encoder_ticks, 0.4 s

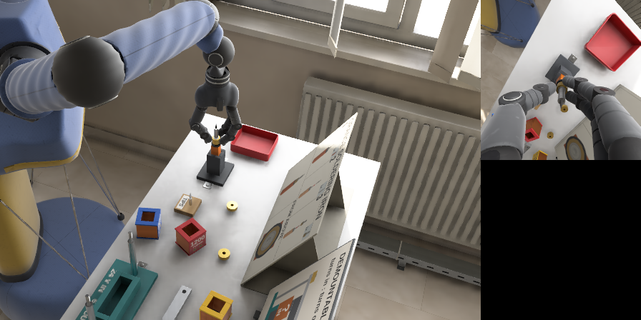R joints -30 132 46 131 -70 31 159, 554 -304 140, -1 -1 -100, 100 8 -1, 13, tips 0 -20 177, 15 12 179, -15 19 178. Torso joints 492. Camera 409 -1487 1182, 13 71 -69, 99 -13 5
1706,3549,2567,3540,1247,2396,3851,13,0,-20,177,15,12,179,-15,19,178,492

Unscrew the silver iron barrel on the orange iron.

1732,3563,2529,3540,1275,2400,3401,0,0,-3,170,15,0,173,-15,7,174,491
